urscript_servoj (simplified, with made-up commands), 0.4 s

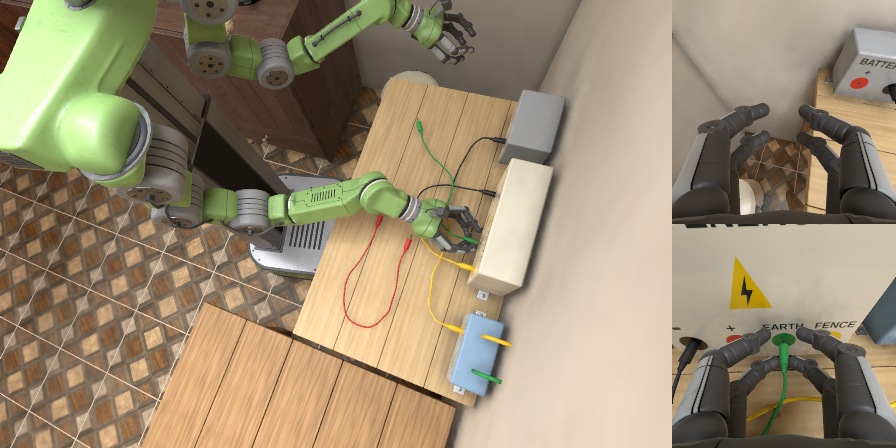R joints -12 -18 46 75 -17 -55 139, 651 -169 917, 86 -20 -47, -22 -97 0, 27, tips 18 -22 147, 18 22 147, -18 11 145, -18 -12 145. L joints 23 -28 62 76 42 -70 84, 602 331 958, 82 -1 -57, -1 -100 0, 32, tips 18 23 146, 18 -24 146, -18 -24 147, -18 24 147. Torso joints 712. Base. Camera 558 -413 1847, -23 25 -94, 97 16 -20
right: servoj([-0.2161, -0.3158, 0.7943, 1.3051, -0.2914, -0.9564, 2.4312])
right: rq_move(200)
right: set_thumb([0.018, -0.022, 0.147])
right: set_index([0.018, 0.022, 0.147])
right: set_middle([-0.018, 0.011, 0.145])
right: set_ring([-0.018, -0.012, 0.145])
left: servoj([0.4009, -0.4892, 1.0833, 1.3321, 0.7249, -1.2235, 1.4649])
left: rq_move(191)
left: set_thumb([0.018, 0.023, 0.146])
left: set_index([0.018, -0.024, 0.146])
left: set_middle([-0.018, -0.024, 0.147])
left: set_ring([-0.018, 0.024, 0.147])
set_torso([0.712])
set_base([0.000, 0.000, 0.0000])

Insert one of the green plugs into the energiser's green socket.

right: servoj([-0.2087, -0.2950, 0.7889, 1.2872, -0.2911, -0.9450, 2.4233])
right: rq_move(201)
right: set_middle([-0.019, -0.001, 0.140])
right: set_ring([-0.019, 0.001, 0.140])
left: servoj([0.3992, -0.4855, 1.0820, 1.3285, 0.7229, -1.2224, 1.4661])
left: set_middle([-0.018, -0.024, 0.146])
set_base([0.000, 0.000, -0.0001])
